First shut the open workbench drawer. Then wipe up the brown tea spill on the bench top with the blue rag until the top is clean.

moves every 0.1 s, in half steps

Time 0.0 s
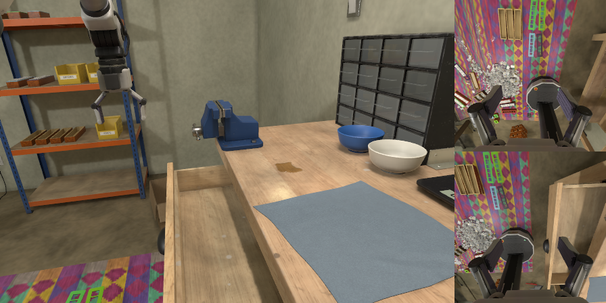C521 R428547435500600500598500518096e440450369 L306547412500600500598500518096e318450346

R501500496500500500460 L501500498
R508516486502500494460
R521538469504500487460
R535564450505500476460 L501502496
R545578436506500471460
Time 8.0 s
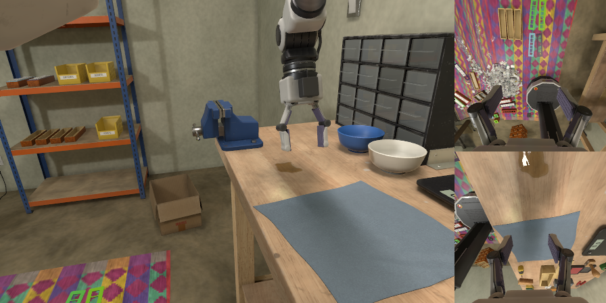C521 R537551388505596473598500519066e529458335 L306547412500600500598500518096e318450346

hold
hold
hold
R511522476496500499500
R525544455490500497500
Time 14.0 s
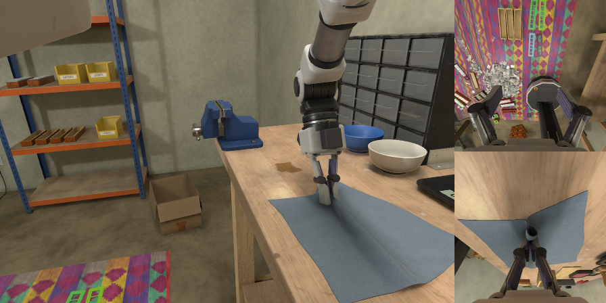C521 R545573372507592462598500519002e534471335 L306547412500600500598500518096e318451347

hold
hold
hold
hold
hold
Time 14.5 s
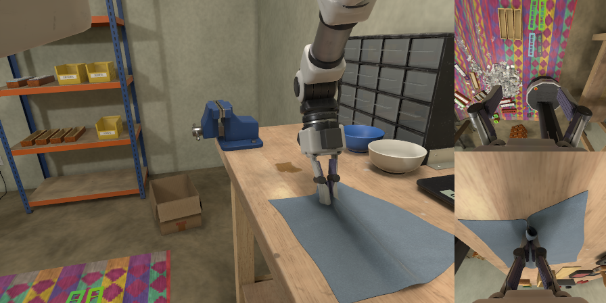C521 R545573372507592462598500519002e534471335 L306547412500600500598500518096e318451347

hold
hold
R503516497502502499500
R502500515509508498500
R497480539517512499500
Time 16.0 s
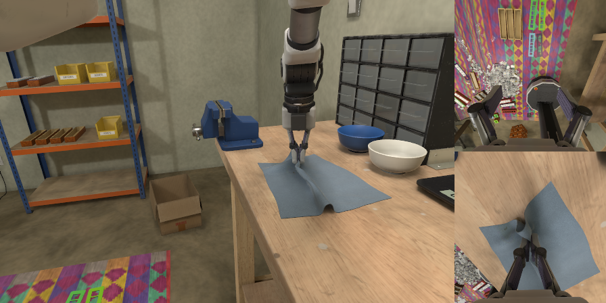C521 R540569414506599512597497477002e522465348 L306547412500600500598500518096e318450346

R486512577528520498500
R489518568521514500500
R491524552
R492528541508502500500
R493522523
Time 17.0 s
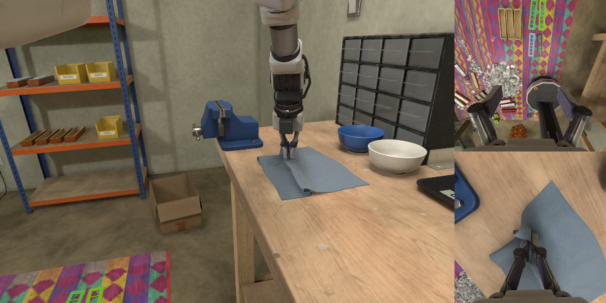C521 R538573431509596527594500467002e512472359 L306547412500600500598500518096e318451347

R512516435
R519516406
R521514390
R519516391 L503498497
R509516411
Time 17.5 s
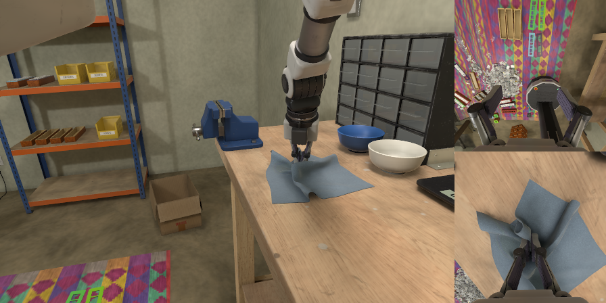C521 R541573411509596528594501467002e530468340 L306547412500600500598500518096e318450346

R499516439
R488516476
R481514509
R477514545
R476514576
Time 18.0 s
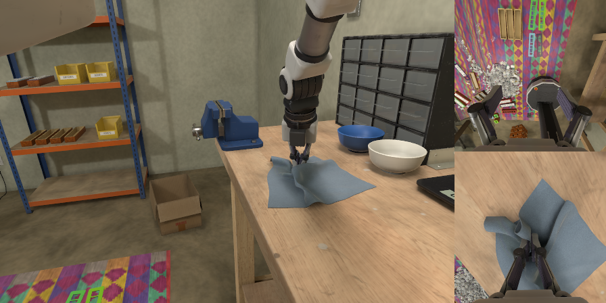C521 R540573409509596527594500467002e531467338 L306547412500600500598500518096e318451347

R477514595498500499500 L499504502
R476514597
R475514578502500501500 L502502499
R477514550
R483514508
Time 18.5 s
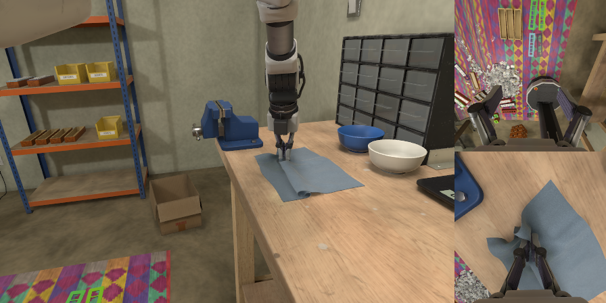C521 R534573430509596526594500467002e512469358 L306547412500600500598500518096e318450347

R491514474
R501516438
R512514408
R517514390
R519516391 L503498497
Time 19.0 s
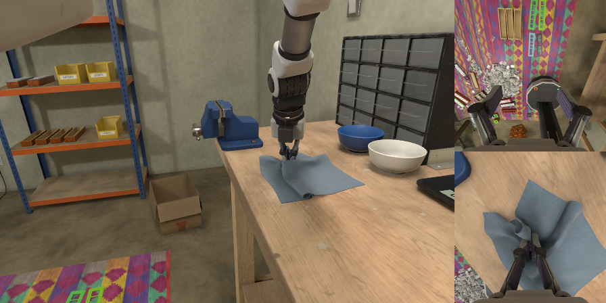C521 R535573414509596528594501467002e524466346 L306547412500600500598500518096e318450346

R511516412
R499516437
R488516476
R481514509
R477514545
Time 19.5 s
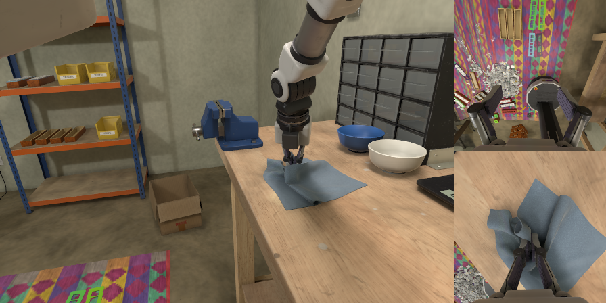C521 R535573407509596527594500467002e534468334 L306547412500600500598500518096e318451347

R476514576
R476514597 L499504502
R478514598
R477514579 L502502501
R477514550
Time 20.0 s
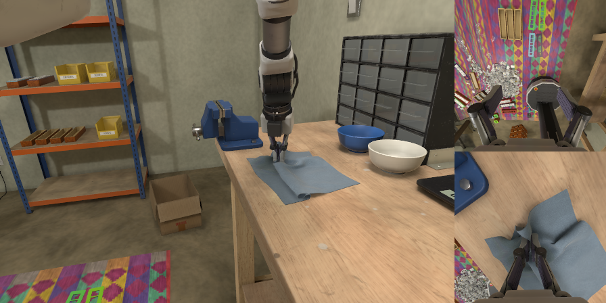C521 R530573427509596525594500467002e513467356 L306547412500600500598500518096e318451347

R483514510
R491514474
R502516436
R511514405
R519514391
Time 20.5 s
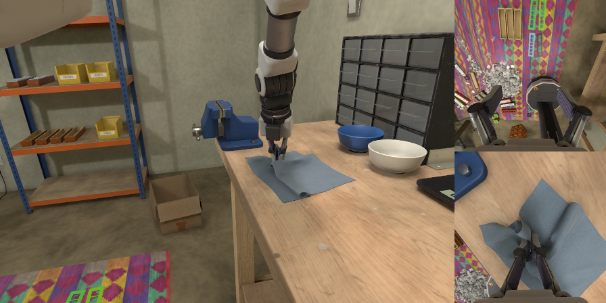C521 R529573418509596527594500467002e519464351 L306547412500600500598500518096e318450346

R521512392496502501500 L503498497
R517500405490506499500
R513484420484514497500
R514458431478520498500
R516434436474524497500
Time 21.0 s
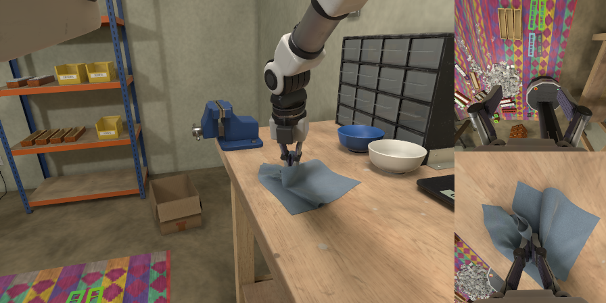C521 R533568399512598517591496458002e537468329 L306547413500600500598500518096e318451347

R519418441471526498500
R521412450470528496500
R521412456470528496500 L501502496
R520410460470528496500
R520410460471528498500
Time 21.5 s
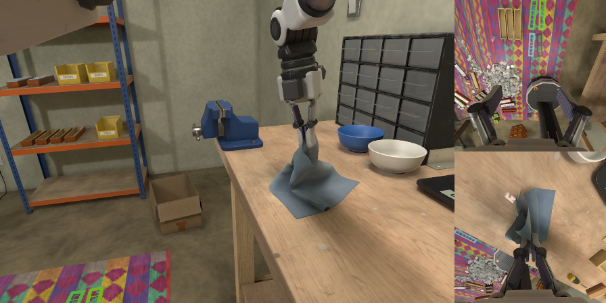C521 R538547389515599491579483441002e540465321 L306547412500600500598500518096e318451347

R520408458471528498500
R522408459470528496500
R522408459470528496500
R519412462472528496500
R517416463474526497500
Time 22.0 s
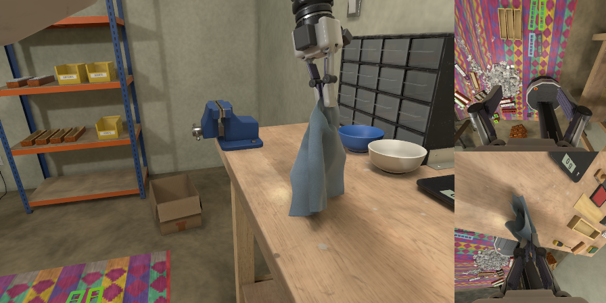C521 R543526380511594466564467430002e536456321 L306547412500600500598500518096e318450347

R514430467476522497500
R512446474482516497500
R505470483488510499500
hold
R500498494
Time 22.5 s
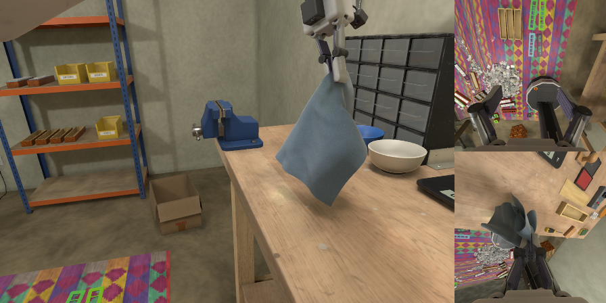C521 R545516376508589456556459428002e533452323 L306547412500600500598500518096e318450346

R499500496
hold
hold
hold
hold
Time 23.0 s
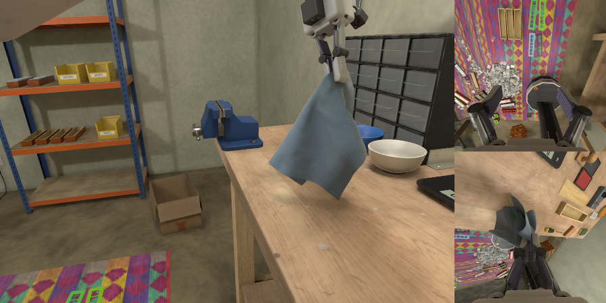C521 R546516376508589455556459428002e533452323 L306547412500600500598500518096e318450346

hold
hold
hold
hold
hold
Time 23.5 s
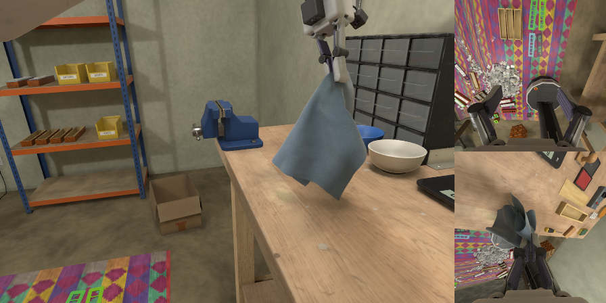C521 R546516376508589455556459428002e533452323 L306547412500600500598500518096e318450346

hold
hold
hold
hold
hold
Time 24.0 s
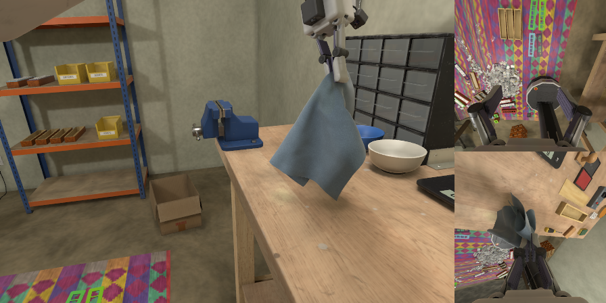C521 R546516376508589455556459428002e533452323 L306547412500600500598500518096e318450347

hold
hold
hold
hold
hold
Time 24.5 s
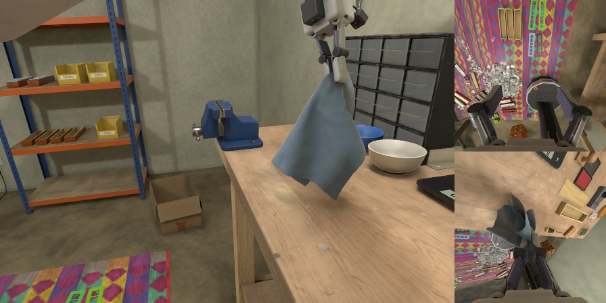C521 R546516376508589455556459428002e533452323 L306547412500600500598500518096e318450347

hold
hold
hold
hold
hold
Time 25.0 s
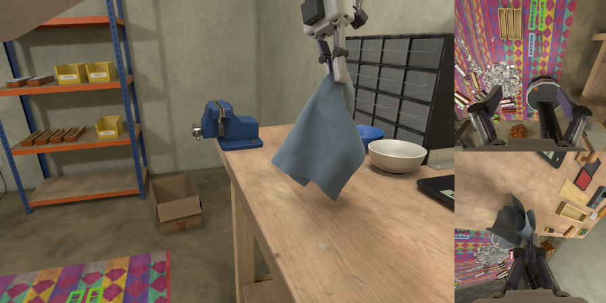C521 R546516376508589455556459428002e533452323 L306547412500600500598500518096e318450347

hold
hold
hold
hold
hold
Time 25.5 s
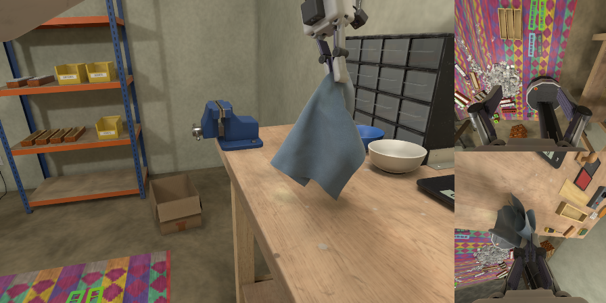C521 R546516376508589455556459428002e533452323 L306547412500600500598500518096e318450347

hold
hold
hold
hold
hold
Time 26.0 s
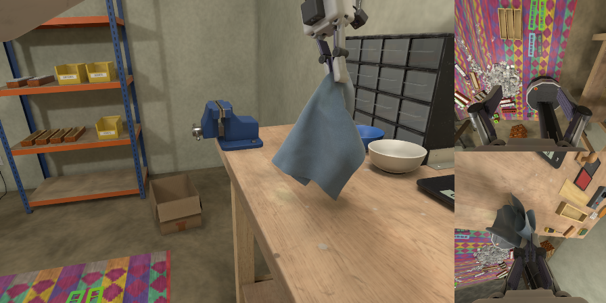C521 R546516376508589455556459428002e533452323 L306547412500600500598500518096e318450347

hold
hold
hold
hold
hold
